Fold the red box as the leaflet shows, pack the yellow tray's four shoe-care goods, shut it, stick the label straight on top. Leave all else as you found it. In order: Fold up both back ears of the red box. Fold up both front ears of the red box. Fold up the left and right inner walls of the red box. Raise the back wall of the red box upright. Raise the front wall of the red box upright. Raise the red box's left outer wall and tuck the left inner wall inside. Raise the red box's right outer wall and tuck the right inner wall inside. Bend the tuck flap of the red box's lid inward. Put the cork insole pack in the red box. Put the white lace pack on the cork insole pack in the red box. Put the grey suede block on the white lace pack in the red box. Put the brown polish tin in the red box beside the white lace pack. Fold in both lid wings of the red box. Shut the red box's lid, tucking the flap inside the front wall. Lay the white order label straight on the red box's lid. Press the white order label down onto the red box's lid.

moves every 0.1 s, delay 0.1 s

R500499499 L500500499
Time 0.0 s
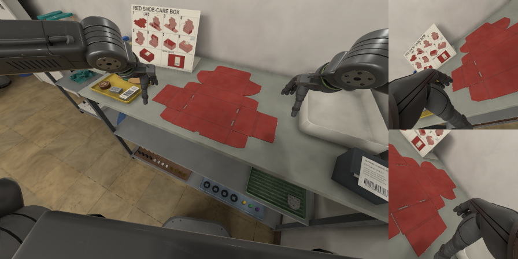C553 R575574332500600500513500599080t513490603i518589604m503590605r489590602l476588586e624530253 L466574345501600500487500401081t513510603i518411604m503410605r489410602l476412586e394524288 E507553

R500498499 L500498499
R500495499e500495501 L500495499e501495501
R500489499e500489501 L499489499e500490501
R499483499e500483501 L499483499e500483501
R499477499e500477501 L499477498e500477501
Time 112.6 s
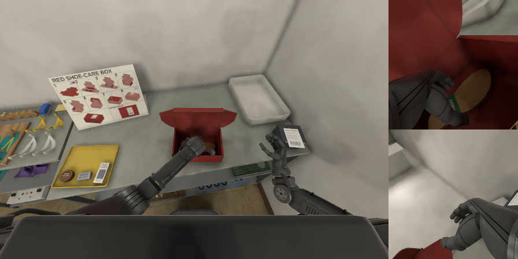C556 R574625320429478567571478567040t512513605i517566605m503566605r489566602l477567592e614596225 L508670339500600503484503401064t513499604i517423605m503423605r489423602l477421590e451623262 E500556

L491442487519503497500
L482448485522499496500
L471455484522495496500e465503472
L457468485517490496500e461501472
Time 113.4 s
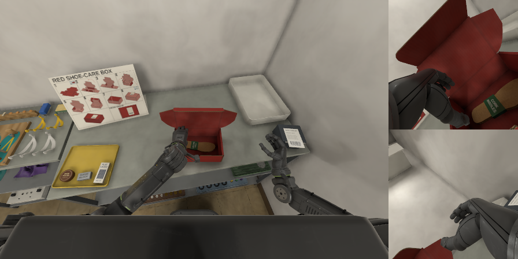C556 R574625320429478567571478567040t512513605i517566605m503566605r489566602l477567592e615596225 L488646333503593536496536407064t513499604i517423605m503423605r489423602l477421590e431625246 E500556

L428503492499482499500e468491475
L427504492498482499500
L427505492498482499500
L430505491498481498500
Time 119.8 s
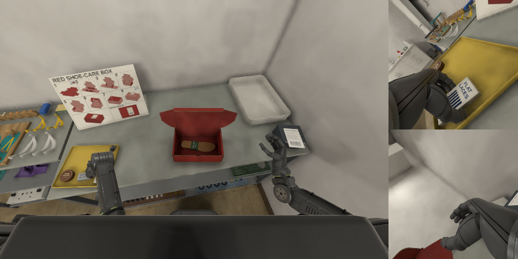C556 R574626320429478567571478567040t512513605i517566605m503566605r489566602l477567592e615596226 L388674305498600500600502497048t512491604i518430605m503430605r489430602l477428592e446627236 E500556

Lt500497500i500503500m500503500r500503500l500501500
Lt500495500i500505500m500505500r500505500l500503500
Li500505500m500505500r500505500
Lt500495500i500505500m500505500r500505500l500503499
Lt500497500i500501500m501500500r500505500l500505499
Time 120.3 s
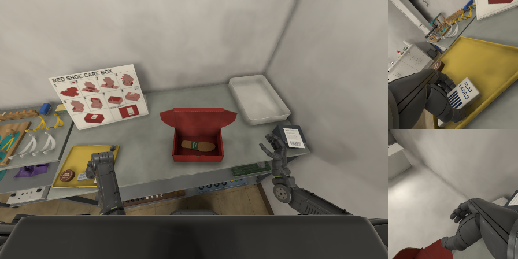C556 R574626320429478567571478567040t512513605i517566605m503566605r489566602l477567592e615596226 L388674305498600500600502497042t512489604i518434605m503434605r489434602l477431592e446627236 E500556

Lt501490499i500503499m500501499r500501500l500505500
Lt501484498i500506499m500502499r500501500
Lt501483497m500503499
Li500509499m500505499l500502500
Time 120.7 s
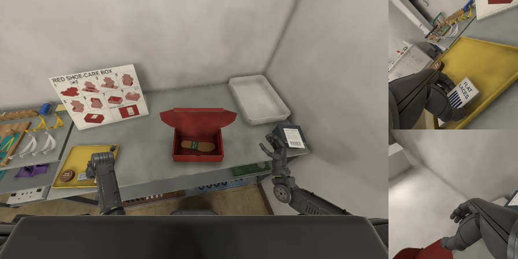C556 R574626320429478567571478567040t512513605i517566605m503566605r489566602l477567592e615596226 L388674305498600500600502497040t513487604i518434605m503434605r489434602l477437592e446627236 E500556

L499496500r500503499
L499491499501500500500t500486498
L499481499
L502472500
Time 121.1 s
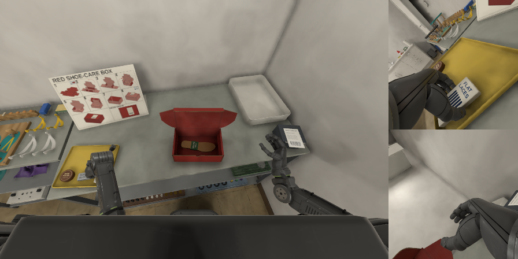C556 R574626320429478567571478567040t512513605i517566605m503566605r489566602l477567592e615596225 L387673305498600500600502497040t513487604i518434605m503434605r489435602l477438592e446627236 E500556

L514462505501503504500e513501501
L527458511501506508500e524500500
L537464514502513510500e519500490
L540473515503518509500t499484497r501502500e502499480
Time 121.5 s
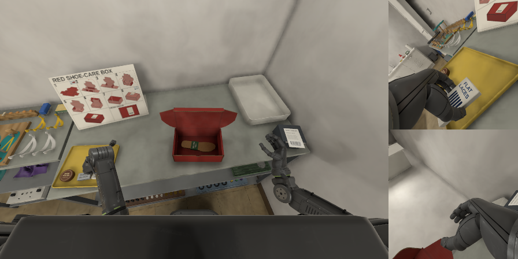C556 R575625320429478567571478567040t512513605i517566605m503566605r489566602l477567592e615596226 L392661307493600501600507493040t513487604i518435605m503434605r489435602l477438592e449628236 E500556

L539483515504522507500e488499473
L537489514504524504500e486498473
L536493513504525503500e489497477
L536494513504525503500
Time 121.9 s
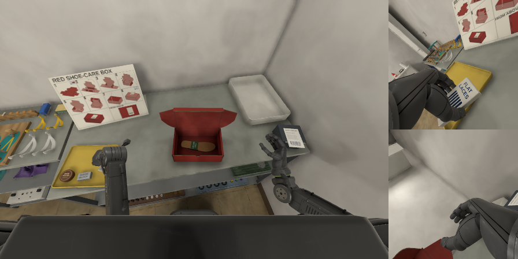C556 R574625320429478567571478567040t512513605i517566605m503566605r489566602l477567592e615596226 L405655313486599508594516470040t512487604i518435605m503434605r490434602l477438592e449627229 E500556

L536494513504525503500
L535494514504525503500
L535494513504525503500
L534494513504525503500e478496489
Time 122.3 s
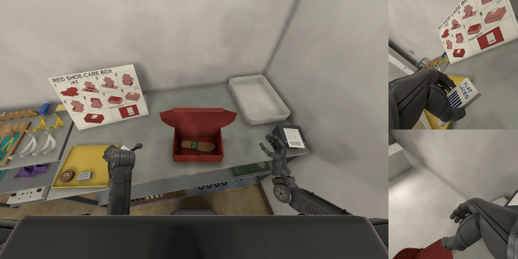C556 R574625320429478567571478567040t512513605i517566605m503566605r489566602l477567592e615596226 L416653318485598516582521446040t512487604i518435605m503434605r490434602l477438592e446626223 E500556

L534494513504525503500e463495493
L534494513503525503500e459494497
L534495513503525503500e465495500
L534495513503525502500e474496503
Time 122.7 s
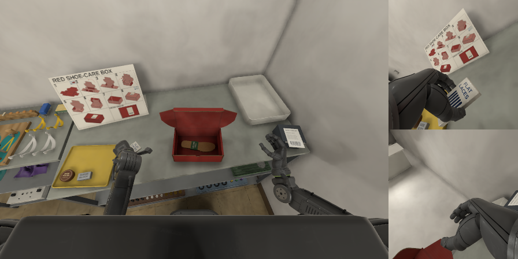C556 R574625320429478567571478567040t512513605i517566605m503566605r489566602l477567592e615596226 L428651322487596523563526427040t512487604i518435605m503434605r490434602l477438592e437625221 E500556

L536494514503525502500e479497505
L537494513503525502500e480497508
L538494513502525502500e481497511
L540494512502525502500e482497515
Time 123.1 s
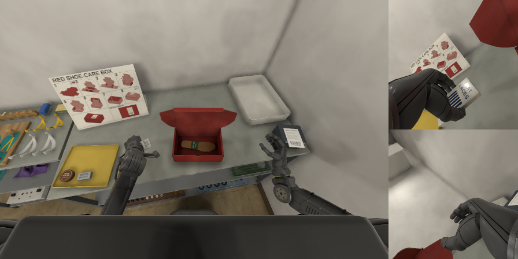C556 R574625320429478567571478567040t512513605i517566605m503566605r489566602l477567592e615596226 L438649327491595529543530415040t512487604i518435605m503434605r490434602l477438592e430624222 E500556

L542493512501525502500
L545493511500525502500
L548493511499525501500
L549494510498525501500
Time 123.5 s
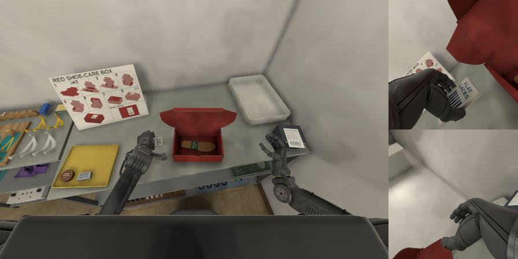C556 R574625320429478567571478567040t512513605i517566605m503566605r489566602l477567592e615596226 L452647331496595531517532407040t512487604i518435605m503434605r490434602l477438592e425623228 E500556

L551494510498526501500
L552495510498525501500
L557497509498524501500
L562500508498522501500
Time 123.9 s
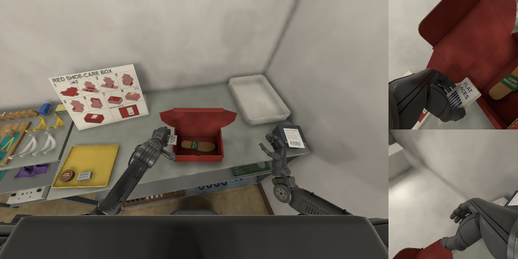C556 R574625320429478567571478567040t512513605i517566605m503566605r489566602l477567592e615596226 L472645334504596529486529405040t512487604i518435605m503434605r490434602l477438592e423623238 E500556

L566506506499516500500
L564511503t501484497m500504500r500502500e536507522
L547510501500504499500e530505512
Le517503506
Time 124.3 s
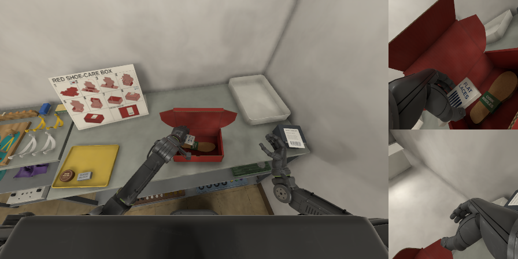C556 R574625320429478567571478567040t512513605i517566605m503566605r489566602l477567592e615596225 L492648336508596527470528409040t512487604i518435605m503434605r490434602l477438592e431625247 E500556

L508502499
hold
L499500499
hold
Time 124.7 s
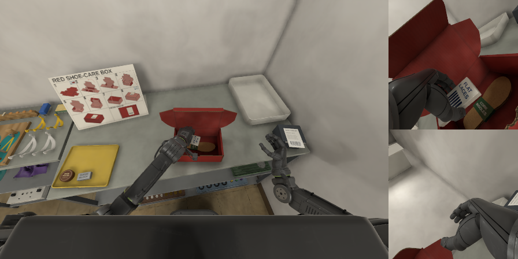C556 R574625320429478567571478567040t512513605i517566605m503566605r489566602l477567592e615596225 L496649336509596526470528409040t512487604i518435605m503434606r490434602l477438592e435625249 E500556

L500508503496500501500
L500523509489500504500
L500541512482500506500e503493534
L500556511480500507500e504491538
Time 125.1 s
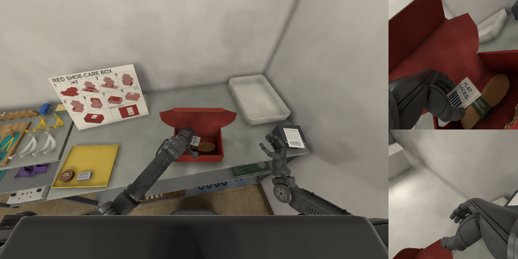C556 R574625320429478567571478567040t512513605i517566605m503566605r489566602l477567592e615596226 L497653338507598520469521407040t513487604i518435605m503434606r490434602l477438592e436625251 E500556

L498556507483500506500e500490534
L497543503e499493522
L497525500495500501500e498496512
L498511498e498498505
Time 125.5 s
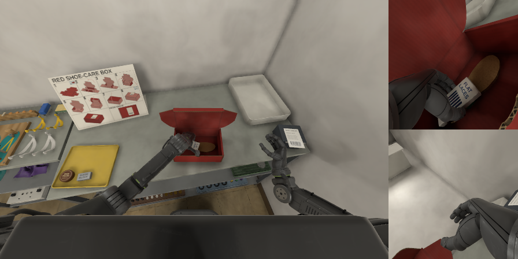C556 R574626319429478567571478567040t512513605i517566605m503566605r489566602l477567592e614596225 L496670339500600503468503405040t513487604i518435605m503434606r490434602l477438592e437623261 E500556

hold
hold
hold
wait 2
L499499500
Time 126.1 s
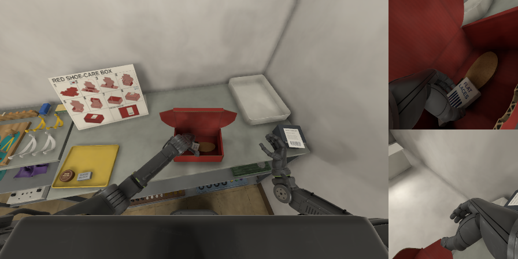C556 R574625320429478567571478567040t512513605i517566605m503566605r489566602l477567592e615596225 L496672339501600502468502405040t513487604i518435605m503434606r490434602l477438592e436622262 E500556

hold
L500499500
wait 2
L499499499
hold
Lt501488498i499506499m500503499
L499499499t500496500i500502500m500501500r500501500
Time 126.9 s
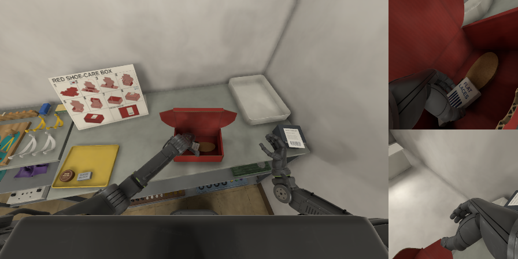C556 R574625320429478567571478567040t512513605i517566605m503566605r489566602l477567592e615596225 L496672339501600502468502405040t513487604i518435605m503434606r490434602l477438592e437622262 E500556

Lt500501500i500499500m500499500r500499500l500499500
Lt500501500m500499500r500498500l500498500
Lt500501500i500498500m500498500r500497500l500497500
Lt500502500i500498500m500497500r500497500l500497500
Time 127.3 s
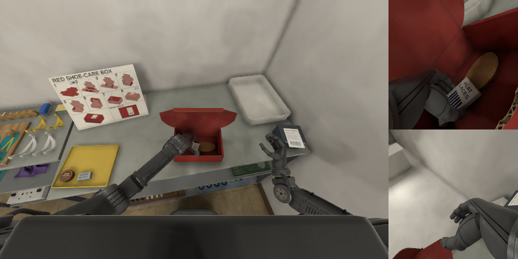C556 R574625320429478567571478567040t512513605i517566605m503566605r489566602l477567592e615596225 L496672339501600502468502405043t513489604i518433605m503433606r490433602l477437592e436622262 E500556

Lt500506500i500494500m500494500r500494500l500493500
Lt500507500i500493500m500493500r500493500l500488499
Li500495500m500495500r500495500
hold
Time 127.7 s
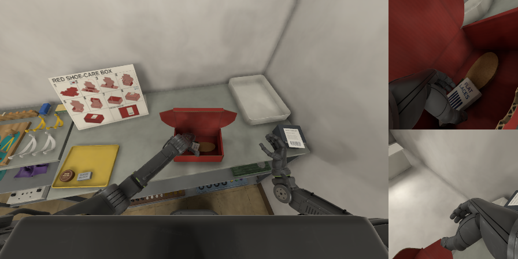C556 R574625320429478567571478567040t512513605i517566605m503566605r489566602l477567592e615596225 L496672339501600502468502405055t513494605i518427605m503426606r489426602l476427592e436622262 E500556

L499498499
L499495499
L499489499501499500500
L498474497505495499500
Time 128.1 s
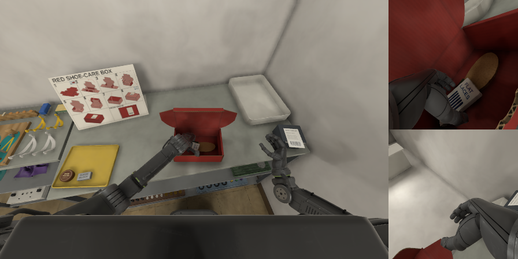C556 R574625320429478567571478567040t512513605i517566605m503566605r489566602l477567592e615596225 L496671339501600502468502405058t513496605i518426605m503425606r489425602l477424591e436622262 E500556

L496458494510490498500
L493449490516489496500
L489449486520491495500
L478454484522493495500
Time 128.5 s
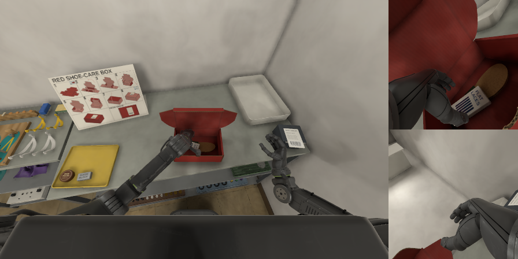C556 R574626319429478567571478567040t512513605i517566605m503566605r489566602l477567592e615596225 L496660338502599510476511404058t513496605i518426605m503425606r489425602l477424591e435623258 E500556

L466461483521494495500
L451473484515493497500e460494464
L439486486508492498500e455489469
L432496488502492500500
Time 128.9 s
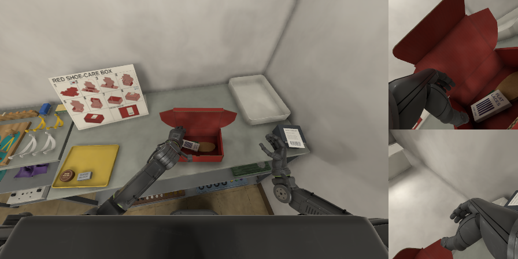C556 R574625320429478567571478567040t512513605i517566605m503566605r489566602l477567592e614596226 L484646334505594534486534407058t513496605i518426605m503425606r489425602l477424591e427624246 E500556

L429502489500492500500
L429504489499492500500
L429505489498492500500
L430505488497492500500e456470478
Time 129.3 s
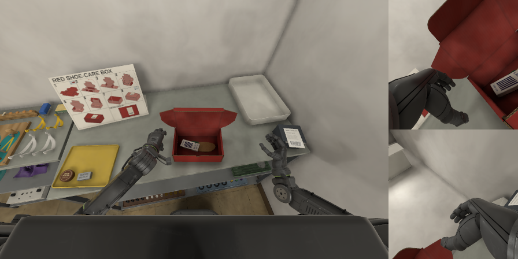C556 R574625320429478567571478567040t512513605i517566605m503566605r489566602l477567592e615596225 L465646331503594535493535407058t513496605i518426605m503425606r489425602l477424591e412618237 E500556

L430505487497493501500
L431506484496494501500
L432507481495495501500
L433508477495495500500
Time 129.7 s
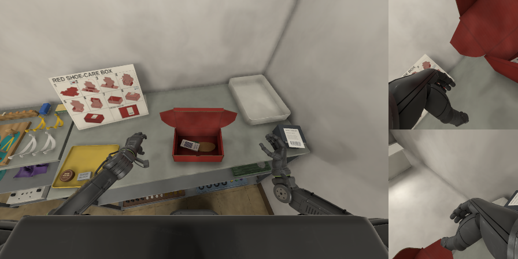C556 R575625320429478567571478567040t512513605i517566605m503566605r489566602l477567592e615596226 L439648327500595531501531405058t513496605i518426605m503425606r489425602l477424591e397608230 E500556

L434508475494496500500
L434509474494496500500
L435509474493496500500
L435509473493496500500e476452488
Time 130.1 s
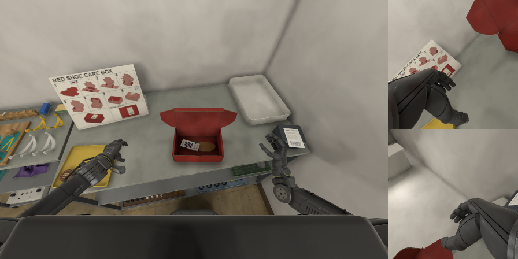C556 R575625320429478567571478567040t512513605i517566605m503566605r489566602l477567592e615596226 L420651320500597526505526404058t513496605i518426605m503425606r489425602l477424591e386593223 E500556

L435509473493496500500
L435509473493497500500
L435510474493497500500
L435512474493497500500
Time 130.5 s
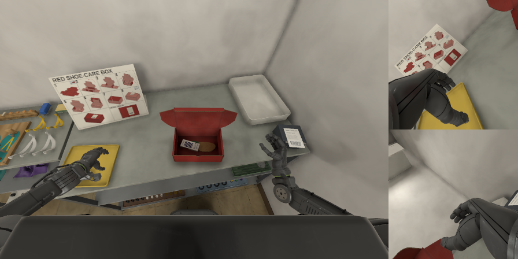C556 R575625320429478567571478567040t512513605i517566605m503566605r489566602l477567592e615596226 L396654310499598517509517402058t513496605i518426605m503425606r489425602l477424591e379578219 E500556

L437517475492497500500
L443528477490497500500
L452537481489498500500
L468530488491499500500
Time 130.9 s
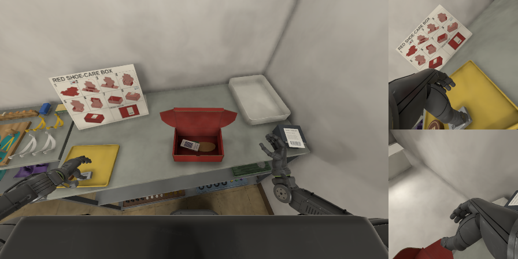C556 R575625320429478567571478567040t512513605i517566605m503566605r489566602l477567592e615596226 L376661302500600508512508401058t513496605i518426605m503425606r489425602l477424591e376568221 E500556

L483517494
L494505497
hold
hold
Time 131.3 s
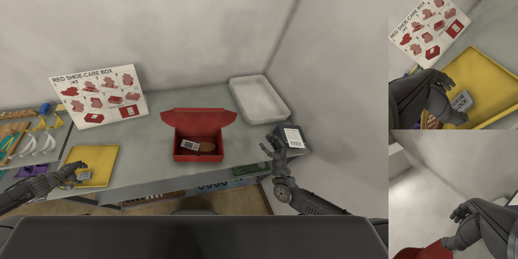C556 R575625320429478567571478567040t512513605i517566605m503566605r489566602l477567592e615596225 L370667300500600502513502401058t513496605i518426605m503425606r489425602l477424591e375568227 E500556

hold
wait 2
L502500500
hold
hold
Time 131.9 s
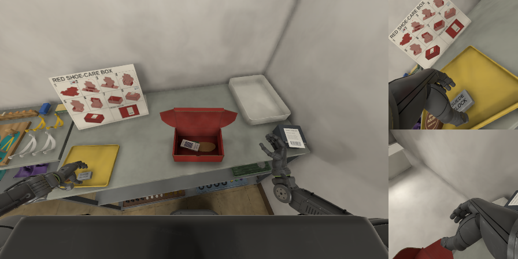C556 R575625320429478567571478567040t512513605i517566605m503566605r489566602l477567592e615596226 L370667300500600502513502401058t513496605i518426605m503425606r489425602l477424591e374568227 E500556

hold
hold
L498508500t500498500i500501500m500501500r500502500l500502501
L497515502t500493500i500504500m500502499
L497519502t500498500i500501500m500501500
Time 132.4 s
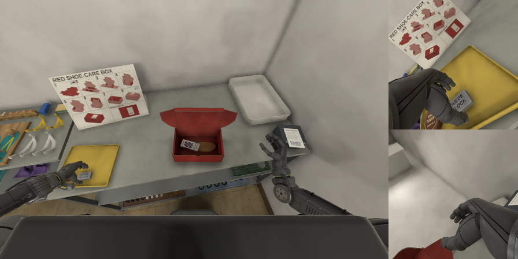C556 R575625320429478567571478567040t512513605i517566605m503566605r489566602l477567592e615596226 L370669300500600502513502401057t513495605i518426605m503426606r489426602l476424591e375569227 E500556

L498518502t500493500i500504500m500502500
L500512500t500501500i500499500l500499500
Ll501500500
Lt500503500i500499500
